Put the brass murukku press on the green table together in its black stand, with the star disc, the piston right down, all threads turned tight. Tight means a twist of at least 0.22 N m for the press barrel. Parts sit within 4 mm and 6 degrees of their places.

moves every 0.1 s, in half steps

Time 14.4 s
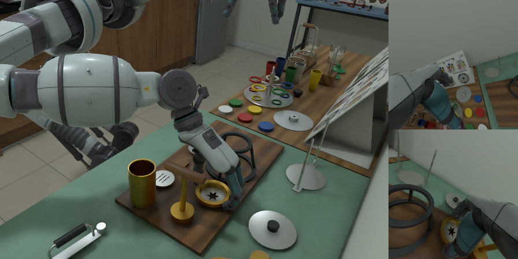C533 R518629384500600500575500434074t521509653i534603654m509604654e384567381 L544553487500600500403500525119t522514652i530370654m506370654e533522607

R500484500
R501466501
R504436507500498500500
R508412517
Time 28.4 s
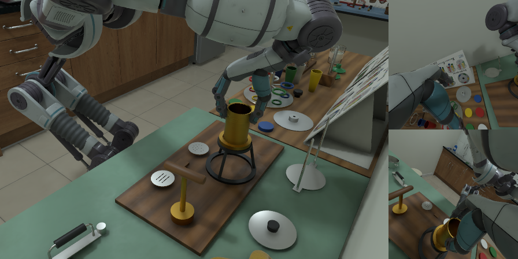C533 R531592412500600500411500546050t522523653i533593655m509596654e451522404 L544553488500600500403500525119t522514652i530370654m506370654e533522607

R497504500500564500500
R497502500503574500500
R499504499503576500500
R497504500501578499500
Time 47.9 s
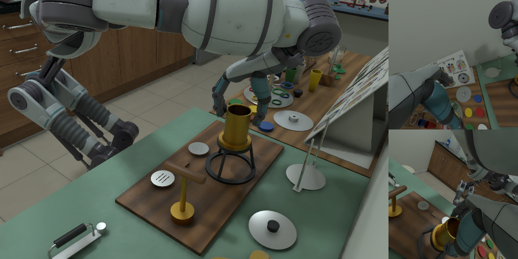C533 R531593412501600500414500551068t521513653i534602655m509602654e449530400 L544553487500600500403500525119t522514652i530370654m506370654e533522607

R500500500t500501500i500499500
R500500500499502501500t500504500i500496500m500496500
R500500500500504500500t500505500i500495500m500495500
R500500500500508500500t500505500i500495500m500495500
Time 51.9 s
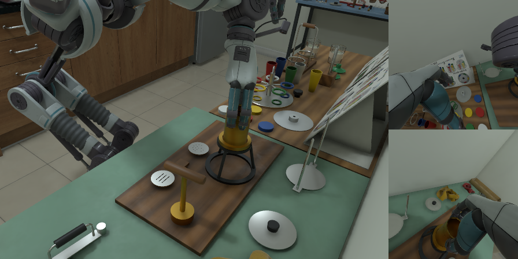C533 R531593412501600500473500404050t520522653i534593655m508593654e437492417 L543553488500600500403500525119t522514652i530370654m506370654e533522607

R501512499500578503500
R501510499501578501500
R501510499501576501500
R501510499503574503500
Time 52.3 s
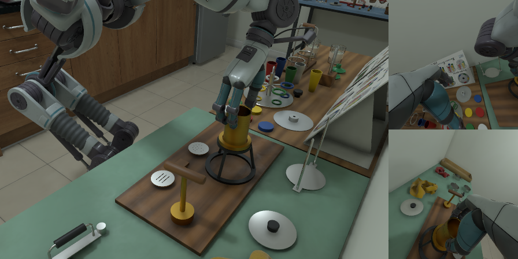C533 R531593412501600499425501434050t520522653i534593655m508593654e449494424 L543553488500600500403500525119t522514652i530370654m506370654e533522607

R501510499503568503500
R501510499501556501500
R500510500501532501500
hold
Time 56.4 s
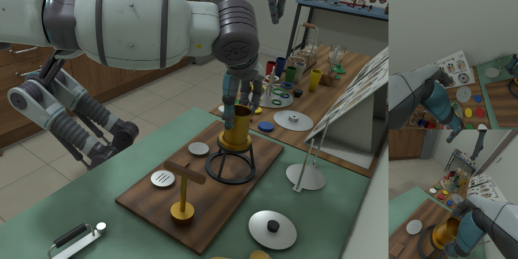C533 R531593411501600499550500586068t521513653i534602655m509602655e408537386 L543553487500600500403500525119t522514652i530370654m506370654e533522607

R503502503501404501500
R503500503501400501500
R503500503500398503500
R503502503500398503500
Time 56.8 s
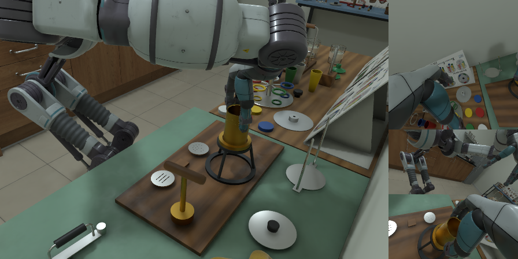C533 R531593411502600500480500598068t521513653i534602655m509602655e429534390 L544553487500600500403500525119t522514652i530370654m506370654e533522607

R503502503499398504500
R503502503499400504500e592476544
R503500503499410504500
R500498503497426503500
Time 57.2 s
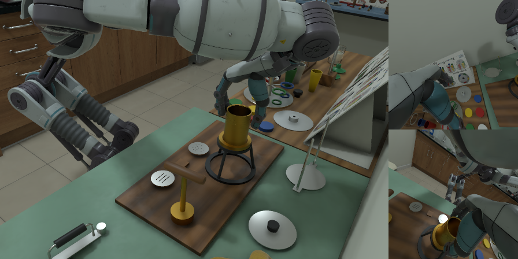C533 R532593412501600501422500563068t521513653i534602655m509602655e446531398 L544553488500600500403500525119t522514652i530370654m506370654e533522607

R499500501497454503500
hold
R500500500499496501500
hold
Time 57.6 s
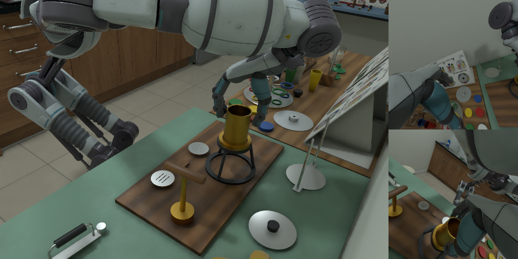C533 R531593412500600500414500551068t521513653i534602655m509602655e449530400 L543553487500600500403500525119t522514652i530370654m506370654e533522607

Rt501501501m500499500
R500500500500502500500t501505501i500496500m500496500
R500500500500506500500i500495500m500495500
R500500500500508500500t500504500i500495500m500495500
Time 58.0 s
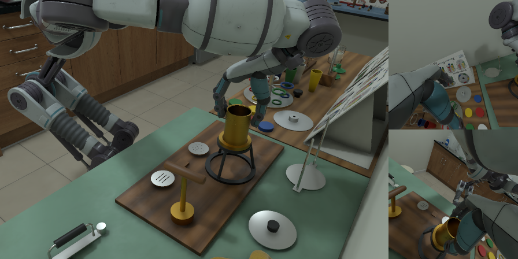C533 R531593412500600500415500553060t522517654i534598655m509598655e449530400 L544553487500600500403500525119t522514652i530370654m506370654e533522607

R500500500500508500500t500503500i500495500m500495500
R500500500500512500500t500504500i500495500m500495500
R500500500500516500500i500495500m500500499
R501500499500530500500t500504500i500501500m500501500
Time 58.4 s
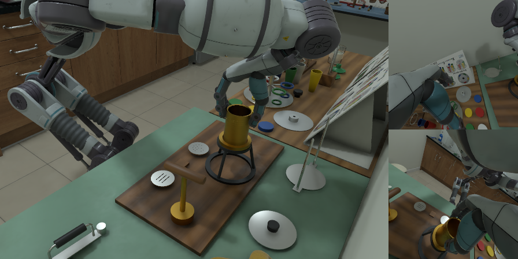C533 R531593412500600500421500562055t521520654i534595655m509596655e448530399 L543553488500600500403500525119t522514652i530370654m506370654e533522607

R501504499500546500500t500509498i499496499m500494498
R501510499500560500500t502521496i499489498m500487497
R499512499500568500500t503532492i498481496m499481495
R499514499501574499500t503533492i498481497
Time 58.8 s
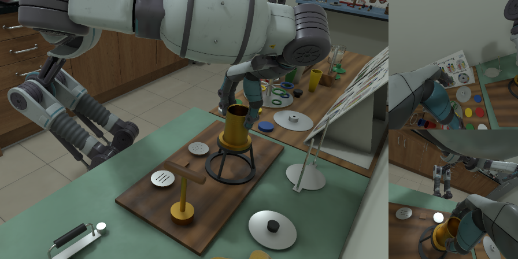C533 R531594412500600499456501590050t521522653i534593654m508593654e441531396 L543553488500600500403500525119t522514652i530370654m506370654e533522607

R500516497501576499500t503534491i498481496m500482495
R499518496503578500500i498482497m500483496
R499518496503578500500
R499518496501576499500
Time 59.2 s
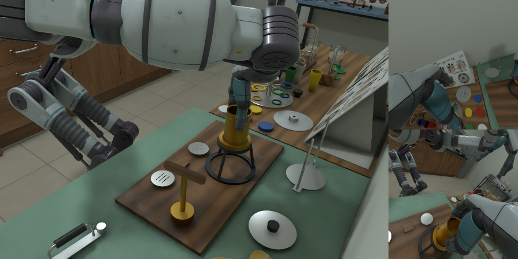C533 R531594412499600500511500599050t521523653i534593654m509593654e427533390 L543553488500600500403500525119t522514652i530370654m506370654e533522607

R499520496500576500500
R499520496500576500500
R499522496500578500500
R499522496499578499500
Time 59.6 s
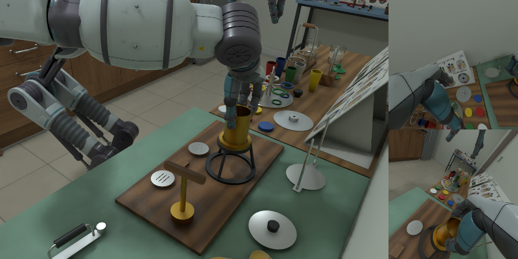C533 R531594412499600500563501578050t521523653i534593654m509593654e410536386 L543553488500600500403500525119t522514652i530370654m506370654e533522607

R499522496499576499500
R499522496500574500500
R499524496500576500500
R499524496499576501500
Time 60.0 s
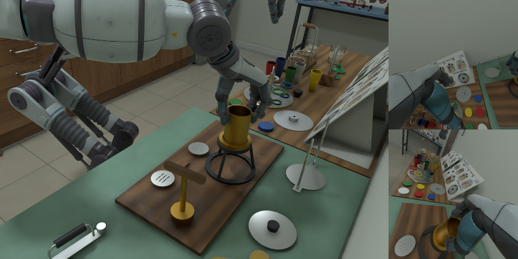C533 R531594412500600501595500532050t521523653i534593654m509593654e398535386 L543553488500600500403500525119t521514652i530370654m506370654e533522607

R499524496499576501500
R499526496499576501500
R497526497499576501500
R497526497497576503500
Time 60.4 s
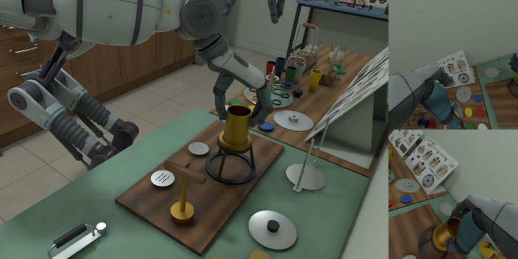C533 R531594413501600501597499477050t521523653i534593654m509593654e395525389 L543553488500600500403500525119t522514652i530370654m506370654e533522607

R500526497497576503500
R500526497499578504500
R500526497499578504500
R500526497499576504500
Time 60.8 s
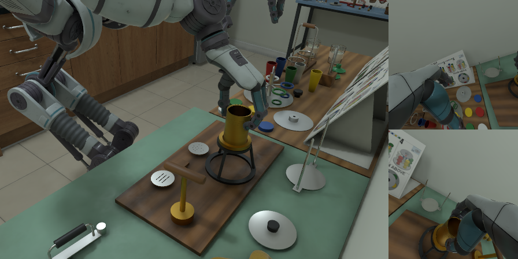C533 R531594413502600501570499429050t520522653i534593654m509593654e405508398 L543552488500600500403500525119t522514652i530370654m506370654e533522607

R500526497499576504500
R499526496499578504500
R500524497500578506500
R499524496500572506500
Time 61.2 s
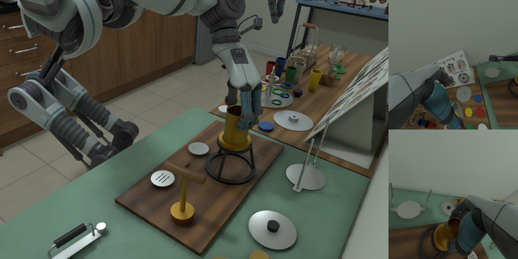C533 R532594412502600500522500403049t516523652i535592654m509593654e421497408 L543553488500600500403500525119t522514652i530370654m506370654e533522607

R499526499500554506500
R499524499500538506500
R497524497501530504500
R503504497500494500500
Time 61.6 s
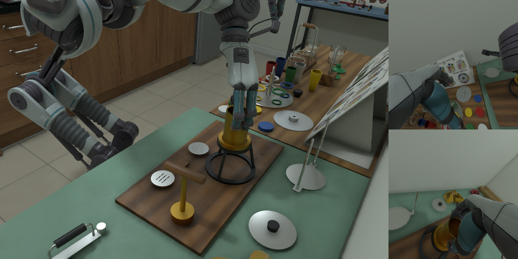C533 R532594412501600500498500400049t515523652i535592654m509594654e431493414 L543553488500600500403500525119t522514652i530370654m506370654e533522607

hold
hold
Rt505535491
R501506499
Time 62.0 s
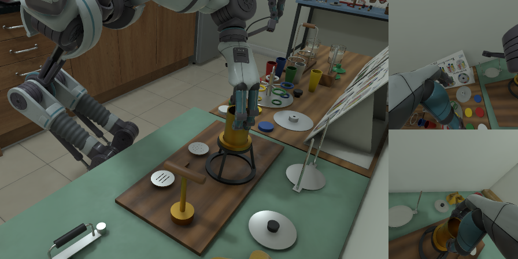C533 R532594412502600500506499400050t518522653i534592654m508593654e428494413 L543553488500600500403500525119t522514652i530370654m506370654e533522607

R503502500500500500500
hold
Rt504535491
hold
R500500500
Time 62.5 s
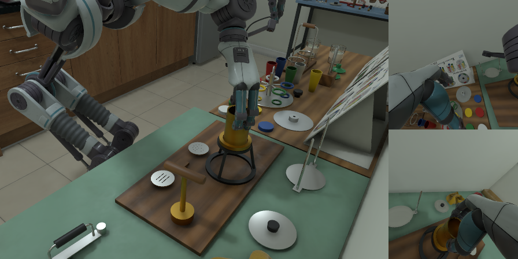C533 R532594412502600500506499400050t517522652i534592654m508593654e428493413 L543553488500600500403500525119t522514652i530370654m506370654e533522607

hold
Rt503535492
hold
Rt502531493i498485497m500485496
R501504499501500501500t501514498i499493499m500493498
R501506499501502504500t501500500i500501500m500499500e506516489
Rt501500500m500501500e504522482
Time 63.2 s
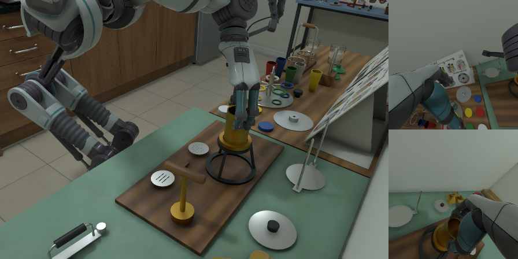C533 R532594412501600500505500400051t517521653i535593655m508594655e429495412 L543553488500600500403500525119t522514652i530370654m506370654e533522607

Rt501500500i500501500e501522482
R500496497t501500500i500501500m500501500e496526479
R500480500t500499500i500502500m500502500e490528476
R499462499500506500500e490514487
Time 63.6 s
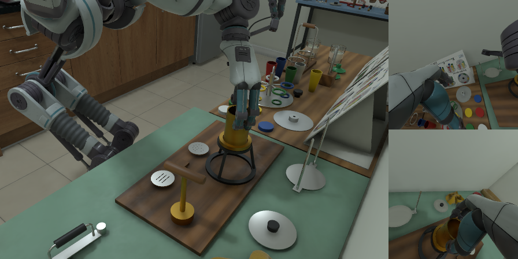C533 R532592412500600500505500400055t518519653i535595655m508596655e428500408 L544553487500600500403500525119t522514652i530370654m506370654e533522607

R497446497500514500500i500501500e496492504
R486448480500518500500t500500499m500499500
R470460459499520501500
R453478434501524501500t502501500i499500500
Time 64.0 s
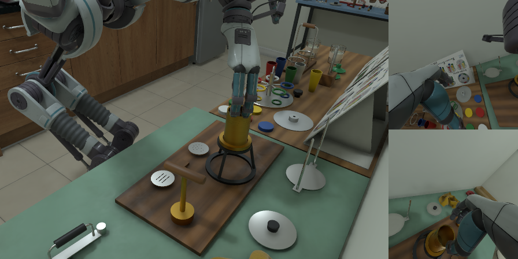C533 R529582408500600500492500400056t518519652i535595655m508596655e424498408 L544553488500600500403500525119t521514652i530370654m506370654e533522607

R442490419501528501500t503501501m501499500
R438500415500530500500t503502501e453512482
R438504415499530501500e456508487
R438506418499528501500e459512487
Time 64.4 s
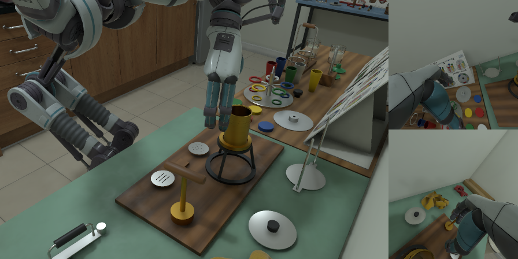C533 R516581390501600501472501404054t520520653i534595655m509595655e413501403 L543553487500600500403500525119t522514652i530370654m506370654e533522607

R438510418499528501500e460520483
R441516421499528501500t501500500e466524480
R446524426499526501500
R459532445499522501500
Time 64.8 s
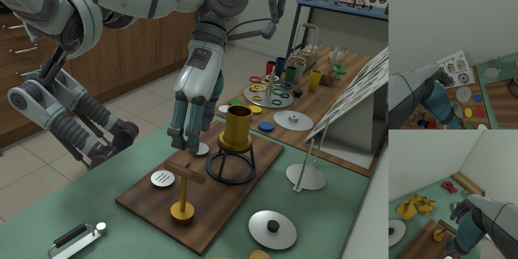C533 R504585374501600501453501412054t521521653i534595655m509595655e405506399 L543553487500600500403500525119t522514652i530370654m506370654e533522607

R475538466497518503500
R489534486497510503500
R499526496499504501500
R500514500
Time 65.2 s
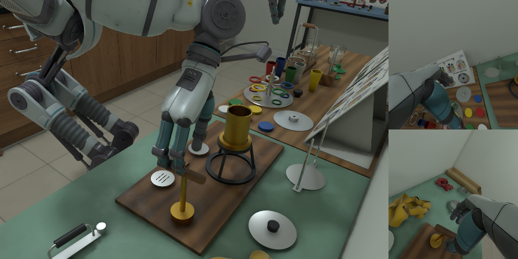C533 R501592369500600501446500416054t521521653i534595655m509595655e405509397 L544553488500600500403500525119t522514652i530370654m506370654e533522607

hold
hold
hold
R501510496500496500500m500499500
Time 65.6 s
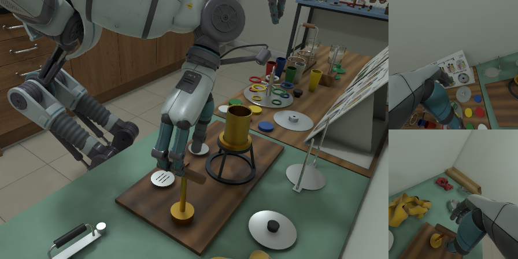C533 R500592369500600500446500416054t521521653i534595655m509595655e405510397 L543553487500600500403500525119t522514652i530370654m506370654e533522607

R501522493500492500500t500504500i500496500m500496500
R500534494500490500500t500505500i500495500m500495500
R500536497500492500500i500495500m500495500
R499532499t500504500i500495500m500495500
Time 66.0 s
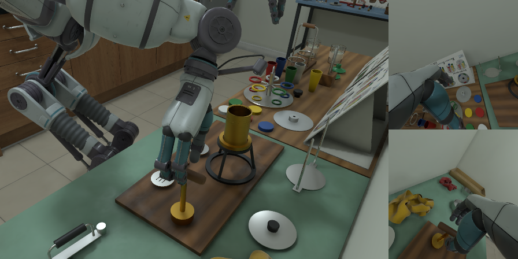C533 R501598368499600500451500413045t522525653i534591654m509590655e405512396 L543553487500600500403500525119t522514652i530370654m506370654e533522607

R500522500t500503500i500495500m500495500
R500512500t500503500i500495500m500495500
Rt500504500i500495500m500495500
Rt500504500i500495500m500495500
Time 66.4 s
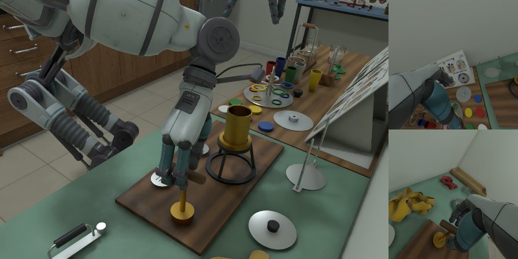C533 R501602368499600500451500413035t522528653i534585655m509584655e405513395 L544553487500600500403500525119t522514652i530370654m506370654e533522607

Rt500504500i500495500m500495500
Rt500504500i500495500m500495500
Rt500504500i500495500m500495500
Rt500504500i500495500m500495500
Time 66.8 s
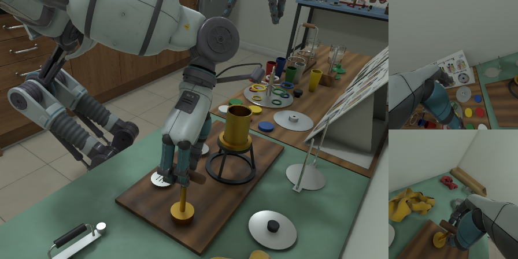C533 R501601368499600500451500413024t522533653i534578655m509578655e405513395 L544553487500600500403500525119t522514652i530370654m506370654e533522607

Rt500504500i500495500m500495500
Rt499505500i500495500m500494500
Rt499505500i500495500m500500499
Rt500501500i500499500m500499499
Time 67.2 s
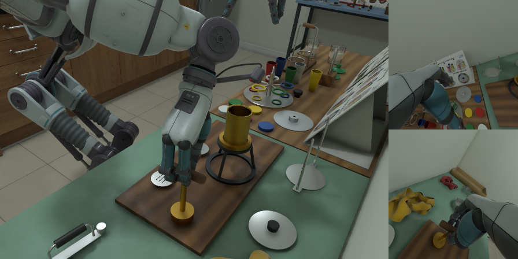C533 R500601368499600500451500413016t521537654i534574655m509574655e405513395 L543553487500600500403500525119t522514652i530370654m506370654e533522607

Rt501509497i499496498m499495497
Rt502517495i498492497m499489496
Rt503523492i498489496m499487495
R500496500
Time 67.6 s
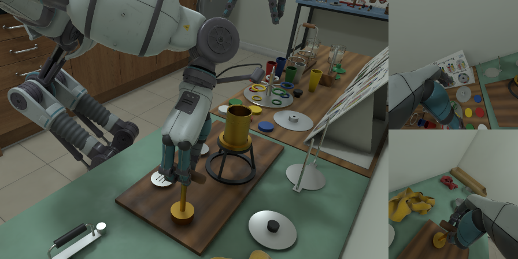C533 R500602368499600500451500413013t522538653i533573654m509572654e405513395 L544553487500600500403500525119t522514652i530370654m506370654e533522607

R500484500500498500500t502523493i498489496
R501468501
R506440508t502522493
R511416517500498500500
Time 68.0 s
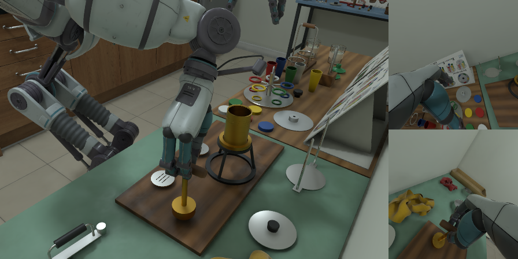C533 R501596368499600500452500412013t522539653i533573654m509572654e404511396 L544553487500600500403500525119t522514652i530370654m506370654e533522607

R521404530500496500500
R531408542500496500500
R538414552
R544420558500496500500
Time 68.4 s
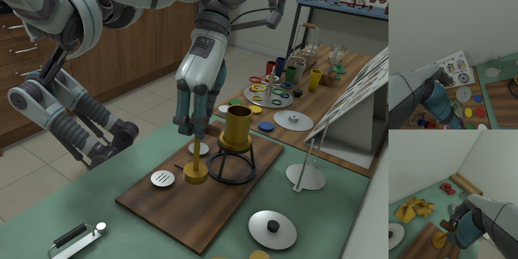C533 R507577377500600500454500411013t522539653i533573654m509572654e407502402 L543553487500600500403500525119t522514652i530370654m506370654e533522607

R547428564
R548432568500496500500
R550436569
R552438572500496500500
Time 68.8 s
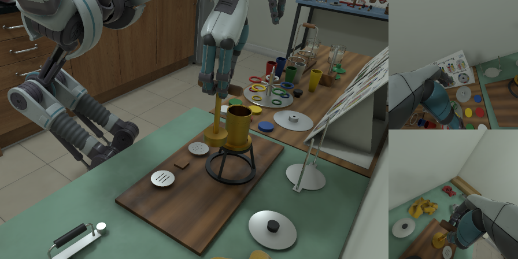C533 R517562390500600500456500410013t522539653i533573654m509572654e416492411 L544553487500600500403500525119t522514652i530370654m506370654e533522607

R552444572
R550448572503496500500
R545458565
R540470557
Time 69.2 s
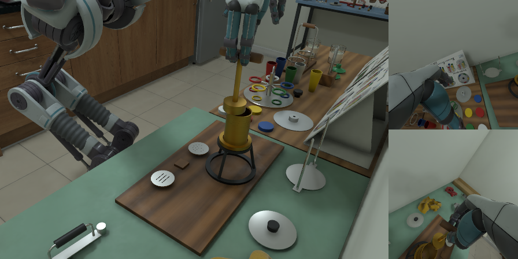C533 R527552405499600500458500409013t522539653i533573654m509572654e426485420 L544553487500600500403500525119t522514652i530370654m506370654e533522607

R530492541500498500500
R517512525
R507520510
R501516501
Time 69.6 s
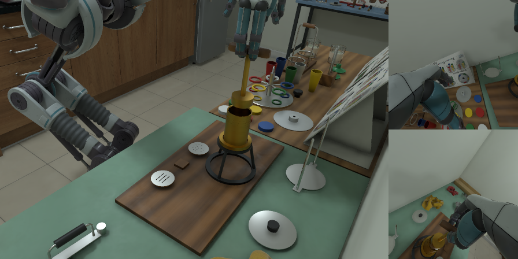C533 R532553412499600500459500409013t522539653i533573654m509572654e432484424 L544553487500600500403500525119t521514652i530370654m506370654e533522607

hold
R499500501
Rt501522493
hold
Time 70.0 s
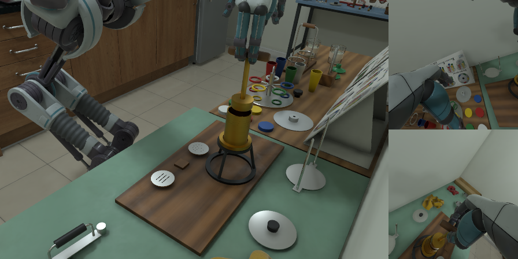C533 R532554412499600500459500409013t522539653i533573654m509572654e432485423 L544553487500600500403500525119t522514652i530370654m506370654e533522607

hold
R497500497501498499500
R496504496500498497500
R497508497
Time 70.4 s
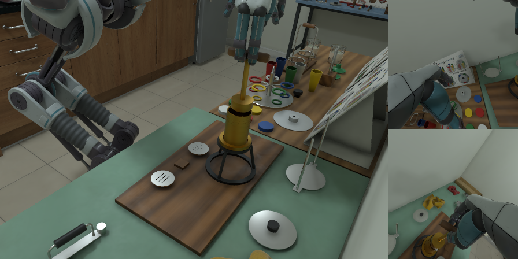C533 R531555411500600501460501409013t522539653i533573654m509572654e431485422 L544553487500600500403500525119t522514652i530370654m506370654e533522607

R497508500
R499508501
R499508501
R500508500
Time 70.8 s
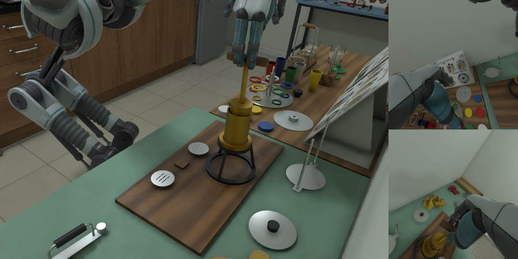C533 R531557411500600500460500408013t522539653i533573654m509572654e431486422 L544553487500600500403500525119t522514652i530370654m506370654e533522607

R500508500
hold
R499500501
hold
hold
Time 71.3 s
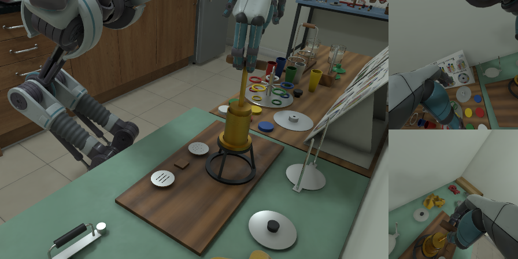C533 R531559411500600500460500408013t522539653i533573654m509572654e431486421 L544553487500600500403500525119t522514652i530370654m506370654e533522607

R500510500
R500526500e506526477
R500548500e508544460
R499564499e511540466
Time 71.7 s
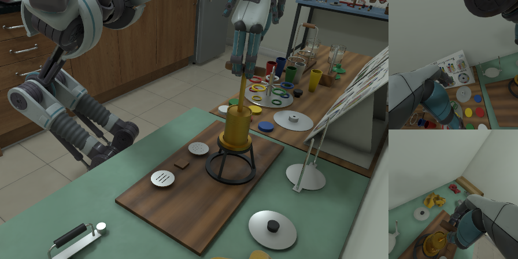C533 R531564411500600500460500409013t522539653i533573654m509572654e432491417 L544553488500600500403500525119t522514652i530370654m506370654e533522607

R500568500
R499562501
R499546501
R499530501
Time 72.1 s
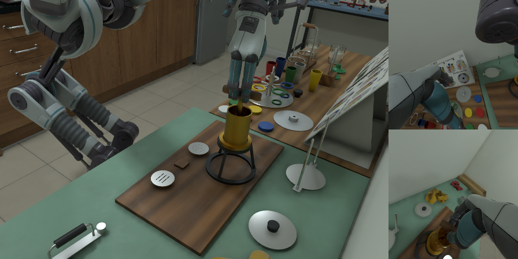C533 R531578411500600500460500408013t522539653i533573654m509572654e435495414 L544553487500600500403500525119t521514652i530370654m506370654e533522607

R499520501
R500512500
R500506500
hold
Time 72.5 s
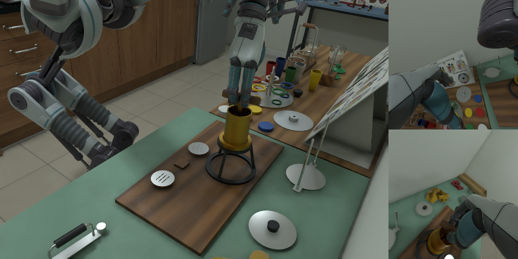C533 R531580411501600500460500408013t522539653i533573654m509572654e435496414 L543553488500600500403500525119t522514652i530370654m506370654e533522607

hold
R501498499
hold
hold
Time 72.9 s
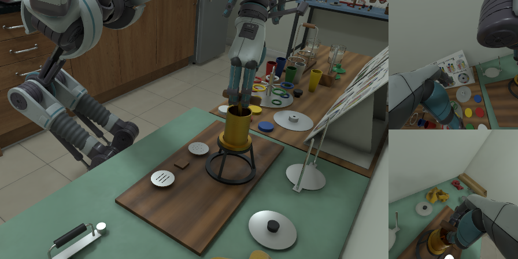C533 R532580411500600500460500408013t522539653i533573654m509572654e435496414 L544553487500600500403500525119t522514652i530370654m506370654e533522607

hold
Rt500522493
R500498500
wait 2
Rt500521494i499490497m499490496
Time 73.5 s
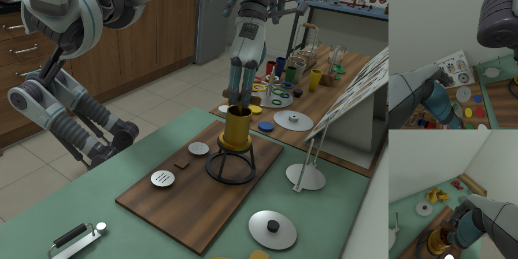C533 R532580411500600500460500408013t521539653i533572654m509572654e436496414 L544553487500600500403500525119t522514652i530370654m506370654e533522607

R497504500t500510497i500495498m500495498
R497508500500502500500t501500500i499500500m500499500
R497508500t500499500i499501500m500501500
hold
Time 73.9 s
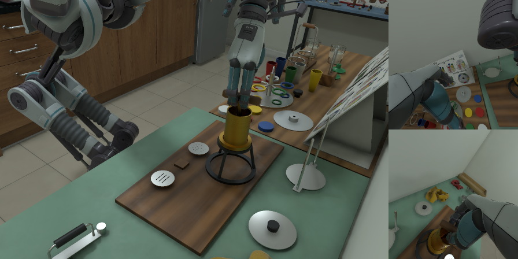C533 R531581411500600500459500409015t522537653i533573654m509573655e436496414 L544553488500600500403500525119t522514652i530370654m506370654e533522607

R500502500500502500500t500499500i500502500m500502500
R500498500i500502500m500502500
R500484500500498500500t500495500i500506500m500506500
R499466499500496500500t500491500i501510500m500511500
